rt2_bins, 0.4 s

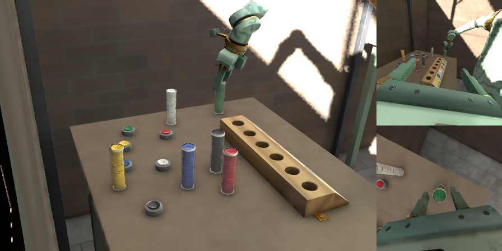R 333 -551 103, 16 -26 -95, -83 -56 1, 52. L 333 126 269, 14 -99 -7, -99 -13 -10, 110. Base. Camera 988 420 562, -43 -77 -46, -88 48 2

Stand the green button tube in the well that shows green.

0 130 124 113 128 128 128 133 128 128 128 128 128 128 0 128 128 128
